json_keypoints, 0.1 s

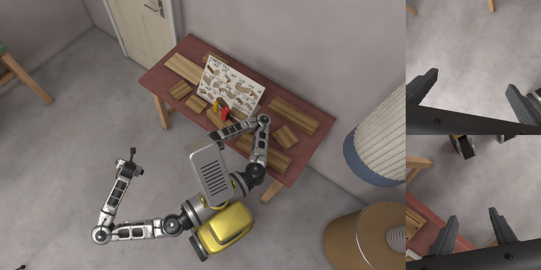R 301 -149 171, 0 0 -100, 18 98 0, 50. L 430 270 296, 47 0 -88, -71 -59 -38, 110. Base. Camera -154 173 1580, 38 -21 -90, -53 -85 -2
{"right": {"points": [301.1, -149.1, 291.3, 294.5, -183.6, 171.4, 306.8, -114.9, 171.3]}, "left": {"points": [374.0, 269.7, 402.0, 383.9, 230.9, 271.5, 476.4, 308.1, 320.3]}, "base": [0.0, 0.0, 0.000]}

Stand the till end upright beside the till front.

{"right": {"points": [299.1, -149.7, 292.2, 292.9, -184.1, 172.2, 305.2, -115.4, 172.2]}, "left": {"points": [372.1, 269.2, 402.5, 382.3, 230.4, 272.1, 474.7, 307.6, 321.2]}, "base": [-36.2, 1.2, -0.069]}
